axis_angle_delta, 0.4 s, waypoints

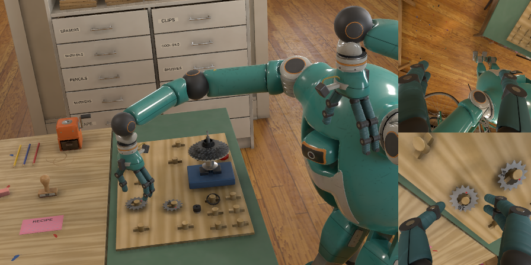R 604 -311 63, -3 2 -100, -51 86 3, 73, tips 0 -46 145, 12 44 146, -12 44 147. L 302 320 470, 0 0 -100, 0 -100 0, 126, tips 0 75 145, 12 -74 147, -12 -74 147. Base. Camera 1024 1226 1092, -34 -81 -47, -90 42 -7

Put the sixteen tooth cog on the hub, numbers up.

right position: 0.6 0.0 -2.1; rotation: -0.27 -0.95 0.17 0.7; thumb: 0.0 0.0 0.0; index: 0.0 0.0 0.0; middle: 0.0 0.0 0.0
left position: 0.0 0.0 0.0; rotation: -0.86 0.46 0.21 0.2
base: 0.0 0.0 0.0
